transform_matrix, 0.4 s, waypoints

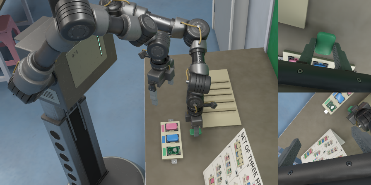R 457 8 421, 0 0 -100, 0 100 0, 110. L 504 180 51, 0 0 -100, 55 -83 0, 37. Camera 986 -834 1349, -44 59 -68, 85 52 -11
right matrix: -1.000 0.000 0.000 0.457 0.000 1.000 -0.001 0.008 0.000 -0.001 -1.000 0.421; gripper: 0.110
left matrix: 0.835 0.551 0.003 0.504 0.551 -0.835 0.000 0.180 0.002 0.001 -1.000 0.051; gripper: 0.037

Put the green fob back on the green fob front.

right matrix: -1.000 0.001 -0.001 0.457 0.001 1.000 0.000 0.008 0.001 0.000 -1.000 0.421
left matrix: 0.851 0.525 -0.001 0.467 0.525 -0.851 -0.003 0.087 -0.003 0.002 -1.000 0.051; gripper: 0.036
